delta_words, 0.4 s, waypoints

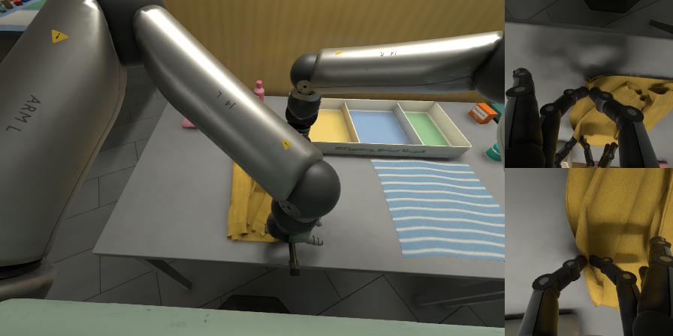R 105 519 377, -6 98 -18, -100 -5 6, 0, tips 0 -11 146, 23 85 142, 0 6 147, -23 80 144. L 82 520 200, 6 97 21, -100 5 5, 0, tips 0 9 145, 23 -84 143, 0 -8 148, -23 -85 142. Base. Head 3 52. Camera 558, 0 79 61, 100 0 0

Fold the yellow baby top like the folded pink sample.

R left 16 up 17 ccw 2 tipright 2t500527484i500500500m500462473r500497501 L left 9 up 11 tipright 4t500475485i500495497m500540472r500503501 B500500500
